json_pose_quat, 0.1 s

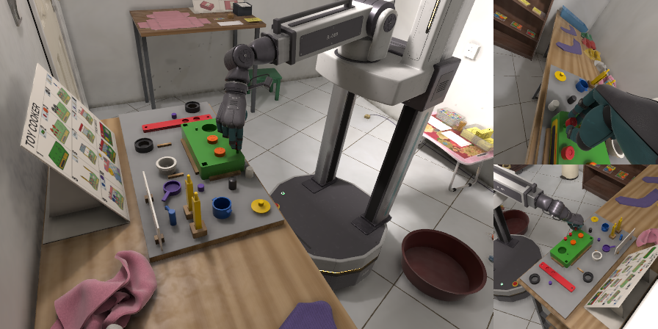R 616 72 937, 0 1 -100, 69 73 1, 10, tips 15 34 121, 23 60 122, 6 58 122, -8 28 65, -17 31 56. Base. Camera 1079 712 1473, -49 -62 -61, -81 59 4
{"arm": {"position": [0.616, 0.072, 0.937], "rotation": [0.000, -0.370, -0.929, -0.003], "gripper": 0.010, "thumb": [0.015, 0.034, 0.121], "index": [0.023, 0.060, 0.122], "middle": [0.006, 0.058, 0.122], "ring": [-0.008, 0.028, 0.065], "little": [-0.017, 0.031, 0.056]}, "base": [0.000, 0.000, 0.000]}

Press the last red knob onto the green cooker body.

{"arm": {"position": [0.616, 0.072, 0.934], "rotation": [0.001, -0.370, -0.929, -0.003], "gripper": 0.000, "thumb": [0.017, 0.050, 0.115], "index": [0.022, 0.050, 0.119], "middle": [0.006, 0.051, 0.119], "ring": [-0.008, 0.028, 0.063], "little": [-0.016, 0.031, 0.058]}}
